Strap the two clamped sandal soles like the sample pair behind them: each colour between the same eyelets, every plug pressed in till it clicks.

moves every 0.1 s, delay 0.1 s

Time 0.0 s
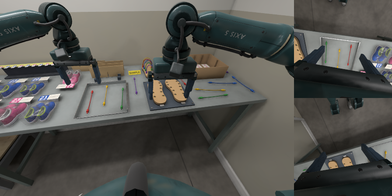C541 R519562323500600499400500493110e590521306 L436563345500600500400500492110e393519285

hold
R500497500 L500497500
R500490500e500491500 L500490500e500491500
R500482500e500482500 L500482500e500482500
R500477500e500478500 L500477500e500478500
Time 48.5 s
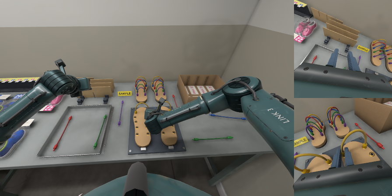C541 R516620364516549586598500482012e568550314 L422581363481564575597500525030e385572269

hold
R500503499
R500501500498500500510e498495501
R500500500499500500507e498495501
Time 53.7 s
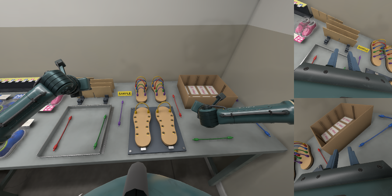C541 R582608359542555572580515442030e616541287 L422582363481564574597500525030e385572269

R564508502492534506500e500497500
R563508501492537507500e497497504
R560510500491539508500
R555512499490538508500
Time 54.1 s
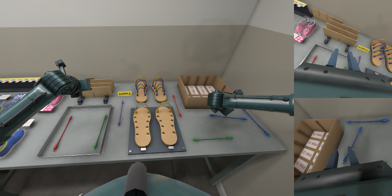C541 R610612360566568533535512407030e615541289 L422582363481564574597500525030e385572269

R550515497490535508500
R544517496492531507500
R533518496494521505500
R521518497497510503500
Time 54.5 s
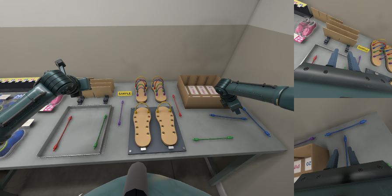C541 R629620358564576494490501401030e608546295 L422582363481564574597500525030e385572269

R511512499499504501500
R504505500
hold
hold
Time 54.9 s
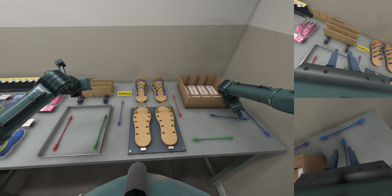C541 R632623358563577491486500401030e607549296 L422582363481564574597500525030e385572269

hold
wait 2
R511503497
R522508494500501500500
R524516493
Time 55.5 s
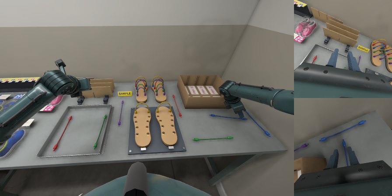C541 R636624357564577491486500401030e607549295 L422582363481564574597500525030e386572269

R518521495500501500491
R510517497
R503510499
R500504500
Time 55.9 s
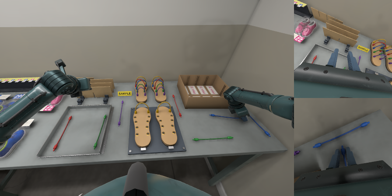C541 R642631355563577490485500401021e607553295 L422582363481564574597500525030e386572269

hold
hold
R500503500500500500479
hold
hold
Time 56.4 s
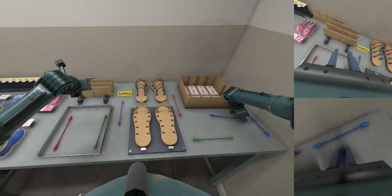C541 R642631355564576490484500401013e607554295 L422582363481564575597500525030e386572269

hold
hold
hold
R500490500e505491497
R498476500e510482494
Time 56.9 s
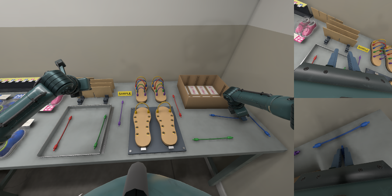C541 R642631355564576490485500401011e607552295 L422582363481564574597500525030e386572269

R494459499e514476491
R487448498e514472491
R477445498502501502500
R468448497504503504500
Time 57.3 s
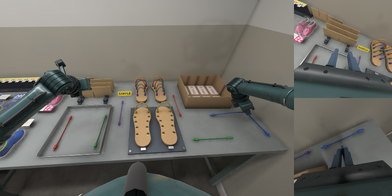C541 R638612355563577491485501401011e614541290 L422582363481564574597500525030e385572269

R458455495507507508500
R450463495511510512500
R444472494515512515500
R440481494517514517500e507491490
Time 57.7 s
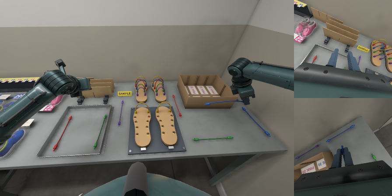C541 R618593353551586496473512404011e618535285 L422582363481564574597500525030e385572269

R437489494520516519500
R436496493522518520500
R436503493523519522500
R436508494524520522500
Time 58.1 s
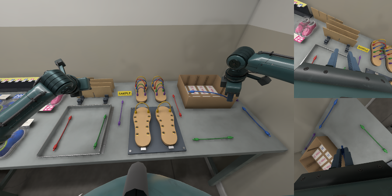C541 R595589350530594512450527418011e620534282 L422581363481564574597500525030e386572269

R439512495523520522500
R442514495523520522500
R447516496522520521500e497511503
R450518496520518519500e494512509
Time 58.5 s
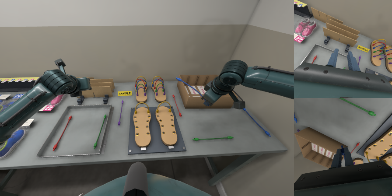C541 R565594347506590544416529453011e622540280 L422581363481564574597500525030e385571269

R452521496519517519500
R454523497519518519500
R456526499518517518500
R460528500516515516500
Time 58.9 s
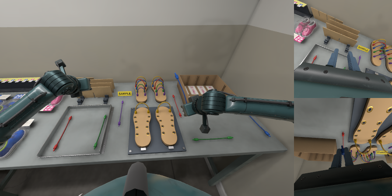C541 R547602346499576565403515481011e617548285 L422582363481564574597500525030e385572269

R472526501510510511500
R484520502505504505500
R494511502502501502500
R498504501
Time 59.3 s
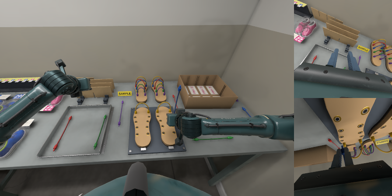C541 R534614346498564576400500497011e607562291 L422582363481564574597500525030e385572269

hold
hold
hold
hold
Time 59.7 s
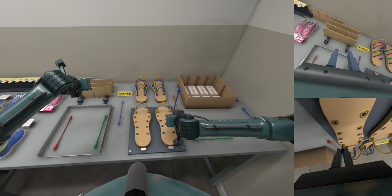C541 R534614346498564576400500497011e607562291 L422582363481564574597500525030e385572269

hold
hold
hold
R501506501
